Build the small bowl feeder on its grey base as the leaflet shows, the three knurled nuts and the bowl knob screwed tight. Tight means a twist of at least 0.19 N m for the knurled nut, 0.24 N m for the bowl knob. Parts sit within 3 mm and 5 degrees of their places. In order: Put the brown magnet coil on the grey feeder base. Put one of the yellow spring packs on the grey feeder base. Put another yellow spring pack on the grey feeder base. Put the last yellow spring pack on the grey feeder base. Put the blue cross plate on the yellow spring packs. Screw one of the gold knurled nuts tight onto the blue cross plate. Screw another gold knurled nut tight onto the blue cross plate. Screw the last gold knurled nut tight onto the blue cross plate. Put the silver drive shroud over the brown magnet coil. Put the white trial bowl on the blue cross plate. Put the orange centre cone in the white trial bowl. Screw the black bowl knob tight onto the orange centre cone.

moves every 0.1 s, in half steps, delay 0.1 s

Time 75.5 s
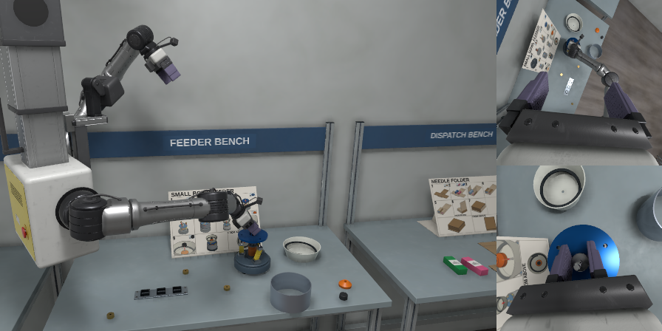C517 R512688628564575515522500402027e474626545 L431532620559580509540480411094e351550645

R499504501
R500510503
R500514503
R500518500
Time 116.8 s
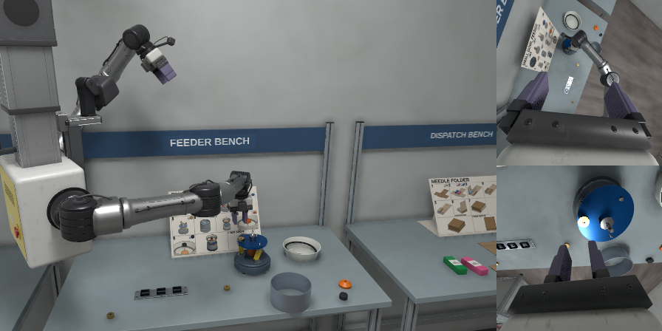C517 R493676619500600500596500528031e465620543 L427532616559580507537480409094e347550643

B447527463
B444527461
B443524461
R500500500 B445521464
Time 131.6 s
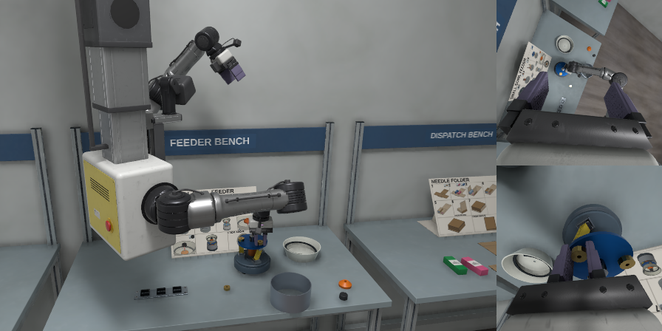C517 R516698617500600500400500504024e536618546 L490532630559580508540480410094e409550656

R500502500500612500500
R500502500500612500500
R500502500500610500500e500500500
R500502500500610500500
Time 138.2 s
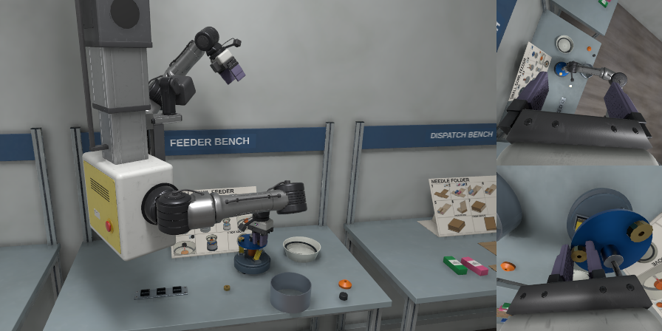C517 R516698617500600500428500569024e536618546 L490532630559580508540480410094e409550656

R500502500500612500500e500498500
R500502500500610500500
R500502500500610500500
R500502500500612500500e500502500
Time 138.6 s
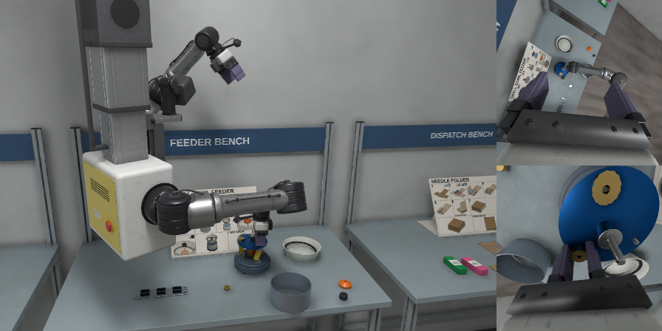C517 R516698617500600500503500600024e536618546 L490532630559580508540480410094e409550656

R500502500500604500514
R500502500500570500507
R500502500500532500500
hold
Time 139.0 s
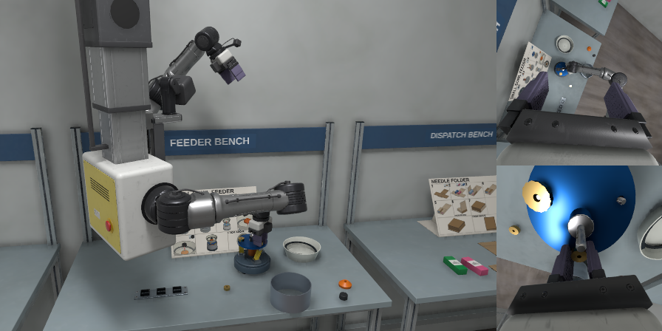C517 R516698617500600500567500574024e536619546 L490532630559580508540480410094e409550656

R500502500500494500500
R500502500500452500500
R500500500501410499500e499496504
R500500500501392499500
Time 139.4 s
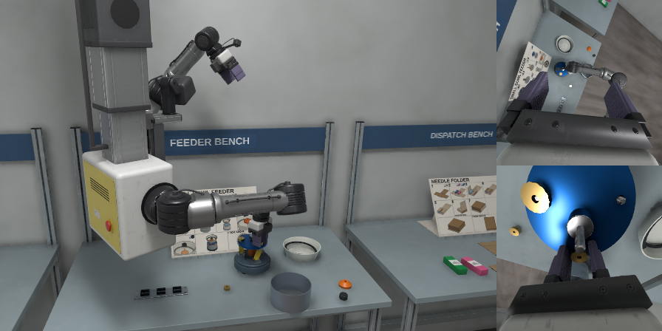C517 R516698617499600500559500581031e536619546 L490532630559580508540480410094e409550656

R500498500500390500500
R500500500500388500500e500498500
R501500499500388500500
R500498500500388500500
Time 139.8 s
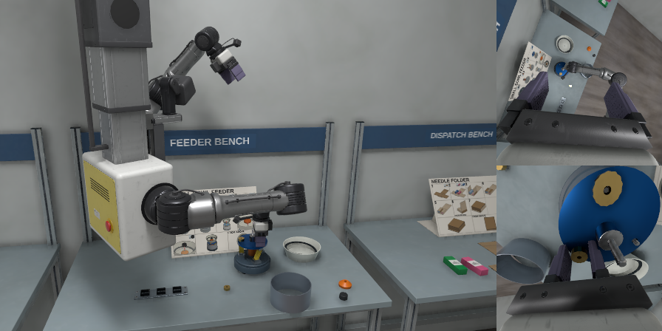C517 R516698617500600500481500598031e536619546 L490532630559580508540480410094e409550656

R500500500500388500500e500498500
R500500500500388500500
R500500500500390500500e500498500
R501500499500390500500
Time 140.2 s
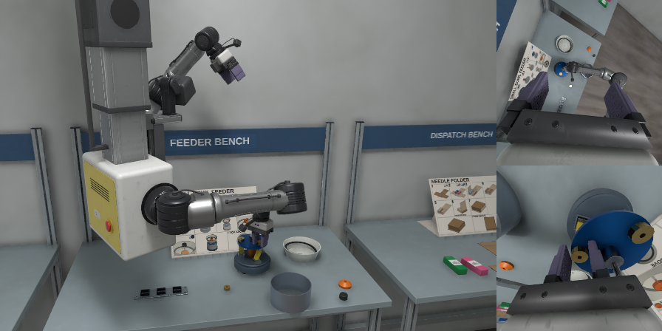C517 R516698617500600500414500551031e536618546 L490532630559580508540480410094e409550656

R500500500500388500500e500498500
R500500500500388500500
R500500500500388500500e500498500
R500500500500388500500
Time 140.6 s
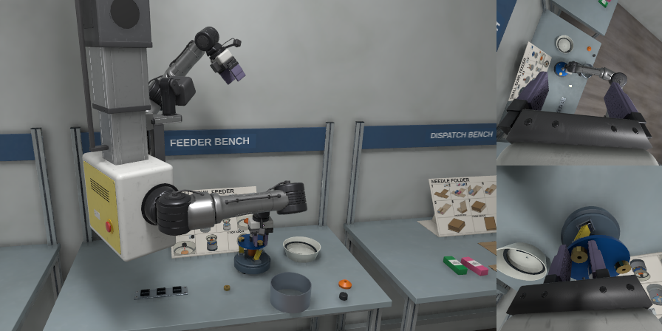C517 R516698617500600500404500471031e536618546 L490532630559580508540480410094e409550655

R500500500500388500500e500498500
R501500501500390500500
R501498501500390500500e500496500
R500498500500388500500
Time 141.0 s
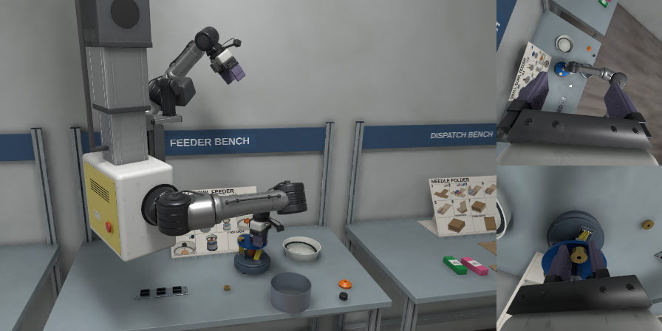C517 R516698617500600500457500410031e536618546 L490532630559580508540480410094e410550655

R500500500500388500500e499494501
R500500500500388500500
R500500503501388501500
R497502500501388501500e501502499
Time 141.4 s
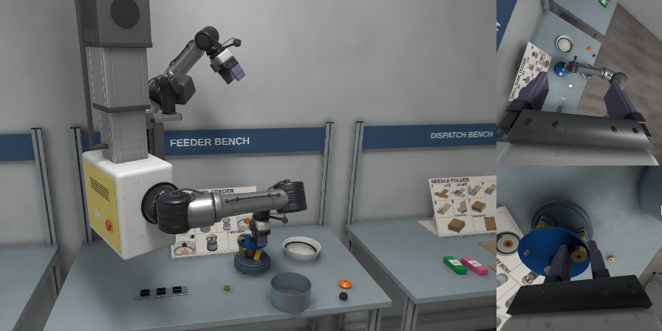C517 R516698617500600500539500408031e536617546 L490532630559580508540480410094e409549656

R500500500500388500500
R500498500500390500500
R500498500500396500469e500498500
R500502500500434500500
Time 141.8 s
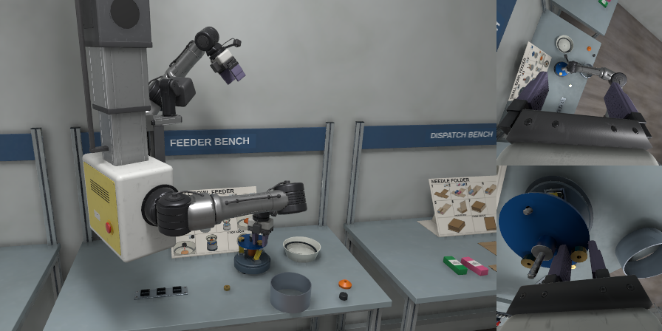C517 R516698618500600500594500467031e536618546 L490532630559580508540480410094e410550655

hold
R500502500
hold
hold
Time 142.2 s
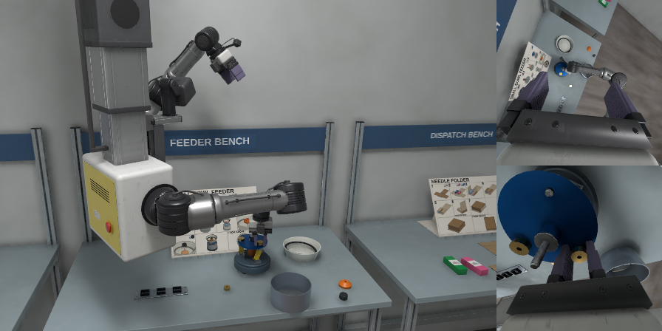C517 R516698618500600500600500495024e536618546 L490532630559580508540480410094e409550655

hold
hold
R500502500500546500500
R500502500500592500500e500500500
R500502500500608500500
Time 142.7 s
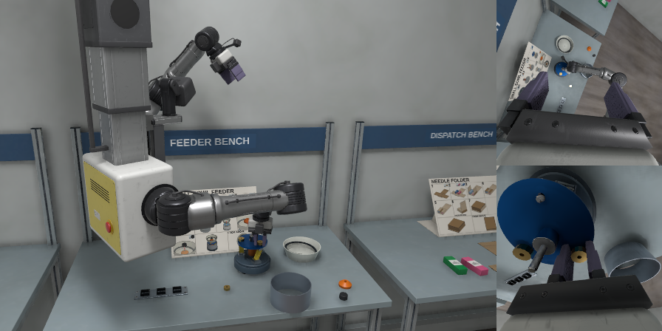C517 R516698617500600500596500473024e536619546 L490532630559580508540480410094e410550655

R500502500500610500500e500500500
R500502500500612500500
R500502500500612500500e500500500
R500502500500610500500
